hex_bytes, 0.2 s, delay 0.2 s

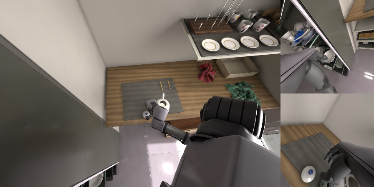R 68 832 286, 0 100 0, -36 0 93, 36, tips 15 21 124, 23 72 126, 5 72 125, -11 40 66, -27 38 60. L -116 878 -320, 8 100 -4, 86 -9 -51, 96, tips 15 12 123, 26 -105 124, 5 -106 125, -16 -106 122, -40 -102 103. Base. Head -60 63. Camera 988, 0 89 45, 100 0 0

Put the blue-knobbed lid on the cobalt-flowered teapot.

83380590E7F880C6F0A008008008008008008008008008008008008008008007F0800800800800800800000800800800800800800800800800800800800800800800800800800800800
